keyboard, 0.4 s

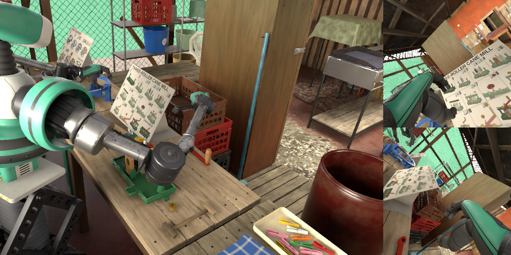R 70 588 1183, 13 85 51, -22 -48 85, 48, tips 15 15 124, 23 78 125, 6 78 125, -10 40 66, -21 39 59. L -377 586 1426, 43 78 45, -53 62 -58, 46, tips 15 -16 124, 23 -78 126, 7 -77 125, -10 -41 66, -21 -39 60. Base. Camera 840, 4 49 87, 100 -8 0

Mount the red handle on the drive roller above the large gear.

R> d15 f16 s4 k1 e9 j5
